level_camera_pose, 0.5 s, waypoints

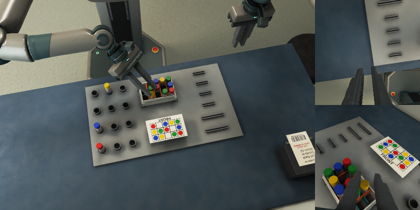R -29 884 475, 60 70 -38, -55 1 -84, 28. L 289 778 611, 0 100 1, -98 0 -20, 17. Base. Camera 1791, 0 91 42, 100 0 0
R493721369560570462445501416028 L572695403500600501402500480017 B500500500

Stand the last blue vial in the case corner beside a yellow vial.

R451717342559571462445501416028 L572694403
